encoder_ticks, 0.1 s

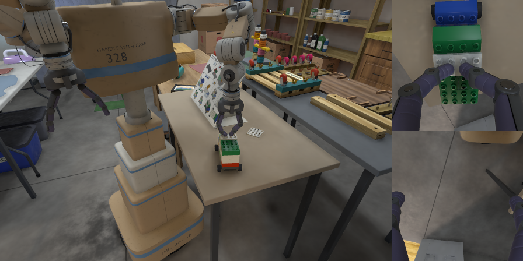R joints -42 144 58 126 -67 29 85, 318 -261 306, 0 0 -100, 0 100 0, 126, tips 0 -74 146, 0 74 147. L joints 98 18 -115 82 -68 10 30, 436 201 135, -1 -1 -100, 56 83 -1, 6, tips 0 10 146, 0 -12 148. Torso joints 532. Base. Camera 953 -291 604, -70 46 -54, 57 82 -3
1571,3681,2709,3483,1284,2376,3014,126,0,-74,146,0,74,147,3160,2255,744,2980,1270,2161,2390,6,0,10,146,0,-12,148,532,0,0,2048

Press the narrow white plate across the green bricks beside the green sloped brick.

1570,3683,2708,3479,1283,2377,3011,126,0,-74,146,0,74,147,3139,2249,735,2962,1284,2153,2379,0,0,-8,138,0,16,133,532,0,0,2048
